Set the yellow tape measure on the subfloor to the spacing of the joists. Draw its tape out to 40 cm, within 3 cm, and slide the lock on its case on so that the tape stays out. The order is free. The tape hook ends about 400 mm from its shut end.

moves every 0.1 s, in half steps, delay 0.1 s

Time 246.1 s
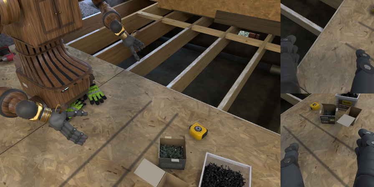C538 R437676416583555512511504401127t500425645i523574647m500574647r477574647e317646457 L499678581564577494486504401126t500576645i523426647m500426647r477426647e429618662

hold
Ri500503499r500503499
Ri500511495r500511495
Ri500520489r500520489
Ri500519489r500519489
Ri500516489r500516489
Ri500511491r500511491
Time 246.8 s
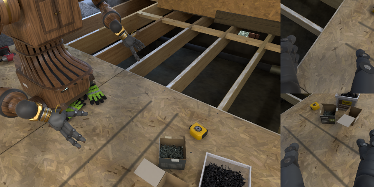C538 R437676416583555512511504401127t500425645i523594636m500574647r477594636e317646457 L499678581564577494486504401126t500576645i523426647m500426647r477426647e429618662

Ri500507494r500507494
hold
Rt500501500m500499500 Lt500499500i500501500m500501500r500501500
Rt500509500m500491500 L511502490497502499500t500495500i500505500m500505500r500505500
Rt500512500m500488500 L528506472494504497500t500495500i500505500m500505500r500505500
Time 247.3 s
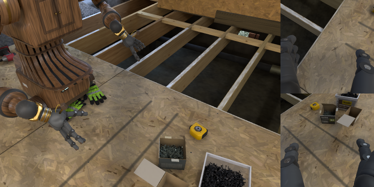C538 R437676416583555512511504401127t500425645i523602629m500573647r477602629e317646457 L499678581564577494486504401126t500575645i523427647m500427647r477427647e429618662

Rt500511500m500489500 L543508453493508495500t500495500i500505500m500505500r500505500
Rt500509499m500490499 L553508438490510494500t500496500i500504500m500504500r500504500
Rt500507499m500489499 L563508426489512492500t500497500i500503500m500503500r500503500
Rt500506500m500489500 L569508416488514490500t500497501
Rt500507500m500488500 L569504412491514491500t500487503i500507502m500507502r500507502
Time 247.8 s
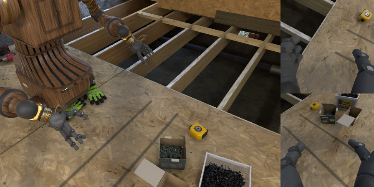C538 R437676416583555512511504401095t500441645i523602629m500553646r477602629e317646457 L514680564567572482477497403116t500568645i523435647m500435647r477435647e424636647

Rt500507500m500487500 L569502412493512490500t500497500i500502500m500502500r500502500
Rt500508500m500488500 L568502410494512492500t500490502i500506501m500506501r500506501
Rt500509500m500488500 L567500408494514492500t500502499i500499499m500499499r500499499
Rt500509500m500488500 L567498408496514493500t500505498i500496499m500496499r500496499
Rt500509500m500488500 L567498408496514493500
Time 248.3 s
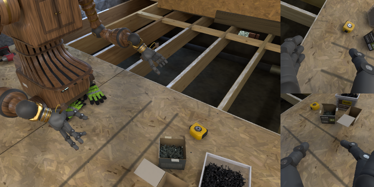C538 R437676416583555512511504401068t500450645i523602629m500535647r477602629e317646457 L533681538569565469465493407105t500561647i523439647m500439647r477439647e428653616

Rt500509500m500488500 L564496407496514493500
Rt500509500m500495500 L564496407499512494500
Rt500511500m500495500 L564496407502512495500
Rt500512500 L565494409502514495500t500501500
Rt500512500 L563494410501514493500
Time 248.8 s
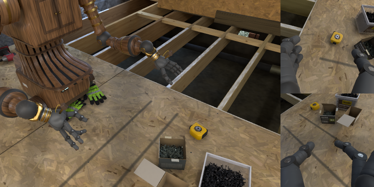C538 R437676416583555512511504401042t500464645i523602629m500523647r477602629e317646457 L551680511568561460453495412113t500566645i523435647m500435647r477435647e441655588

Rt500509500 L562494408501512493500
Rt500508498i500498502m500487496r500498502 L560494412502512495500
Rt500505499i500501500m500499500r500501500 L555494421502510495500
Rt500508498i500499501m500492498r500499501 L545496435503508496500
Rt500502501i500501499m500506502r500501499 L533496451503508496500
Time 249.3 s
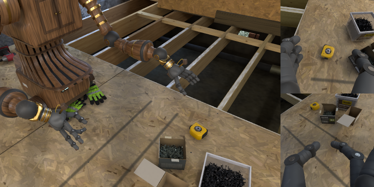C538 R437676416583555512511504401023t500476644i523603629m500516645r477603629e317646457 L567678486566558453443499418114t500567645i523435647m500435647r477435647e457645565

L521498471
Rt500499501 L509500491
hold
Ri500503497m500501500r500503497
hold
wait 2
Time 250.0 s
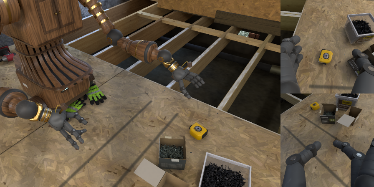C538 R437676416583555512511504401027t500477645i523600631m500521647r477600631e317646457 L570678480566557451440500420114t500567645i523435647m500435647r477435647e462639558

R500504500e500506500 L500506500e500506500
R500514500e500516500 L500516500e500516500
R500526500e500528500 L500526500e500528500
R500536500e500536500 L500534500e500536500
R500544500e501540502 L500542500e500540500
R500550500e503544505 L500550500e500540500
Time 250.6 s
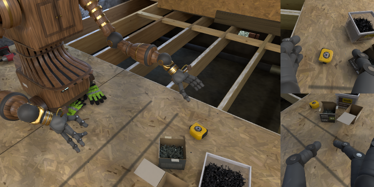C538 R437682416583555512511504401027t500477645i523600631m500521647r477600631e318651457 L570684480566557451440500420114t500567645i523435647m500435647r477435647e462645558

R500546500e501542502 L500546500e500540500
R500542500e500540500 L500542500e500540500
R500536500e499538498 L500536500e500540500
R500536500e499540498 L500536500e500540500
R500538500e500540500 L500538500e500540500
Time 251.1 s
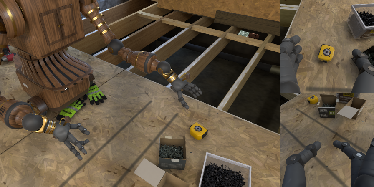C538 R437695416583555512511504401027t500477645i523600631m500521647r477600631e318663458 L570696480566557451440500420114t500567645i523435647m500435647r477435647e462656558

R500538500e500540500 L500538500e500540500
R500538500e500540500 L500538500e500540500
R500540500e500540500 L500540500e500540500
R500538500e500540500 L500538500e500540500
R500538500e499540498 L500536500e500540500
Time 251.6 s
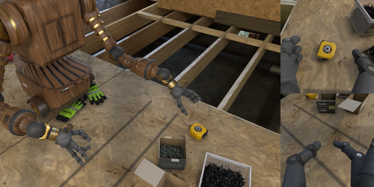C538 R437706416583555512511504401027t500477645i523600631m500521647r477600631e318674458 L570708480566557451440500420114t500567645i523435647m500435647r477435647e462667558

R498540501e500540500 L500540500e500540500
R498540501e500540500 L500542500e500540500
R500540500e500540500 L500540500e500540500
R500538500e500540500 L500538500e500540500
R500538500e500540500 L500538500e501540502
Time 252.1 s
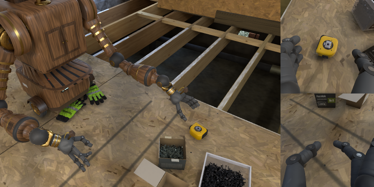C538 R437718416583555512511504401027t500477645i523600631m500521647r477600631e318686458 L570719480566557451440500420114t500567645i523435647m500435647r477435647e462679558

R500538500e500540500 L500536500e501540502
R500534500e499538498 L500534500e501540502
R500526500e497536495 L500528500e499540503
R500518500e498526496 L500518500e499530503
hold
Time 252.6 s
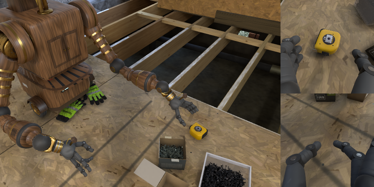C538 R437727416583555512511504401027t500477645i523600631m500521647r477600631e317696457 L570729480566557451440500420114t500567645i523435647m500435647r477435647e462690558

hold
hold
hold
hold
L507514496499502498500
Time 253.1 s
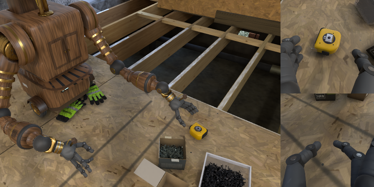C538 R437728416583555512511504401027t500477645i523600631m500521647r477600631e317698457 L570730480566557451440500420114t500567645i523435647m500435647r477435647e462691558

L516530492499504498500
L523538488497506499500
L526538484496506497500
L522536486499504498500
L516526487
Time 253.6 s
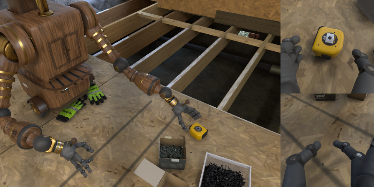C538 R437728416583555512511504401027t500477645i523600631m500521647r477600631e317698457 L575739477565555447437500422114t500567645i523435647m500435647r477435647e468685555

L512518489
L510514493
L507508496
L504504498
hold
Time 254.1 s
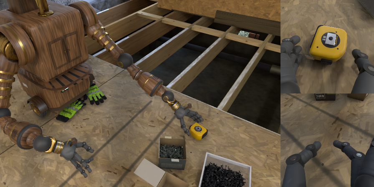C538 R437728416583555512511504401027t500477645i523600631m500521647r477600631e317698457 L578743475564555447437500423114t500567645i523435647m500435647r477435647e476674549

hold
Lt500493500m500507500
Lt500487502m500514502
Lt500487502m500514502
Lt500488501m500512501
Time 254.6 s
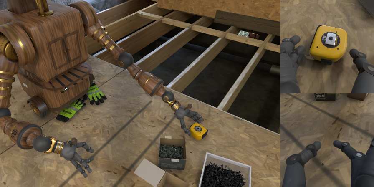C538 R437728416583555512511504401027t500477645i523600631m500521647r477600631e317698457 L578743475564556447437500423097t500559646i523435647m500444648r477435647e477672548

Lt500490500m500508499
L500500500t500492499m500506499
Lt500493499m500505499
Lt500492499m500504499
Lt500491498m500506498
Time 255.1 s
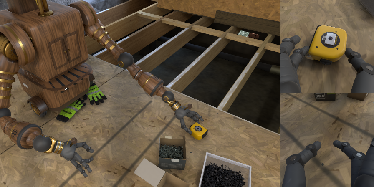C538 R437728416583555512511504401027t500477645i523600631m500521647r477600631e317698457 L578743475564556447437500423077t500548646i523435647m500454647r477435647e477672548

Lt500490498m500507498
Lt500489498m500511499
Lt500487498m500515499
Lt500485498m500516499
Lt500483498
L502496499
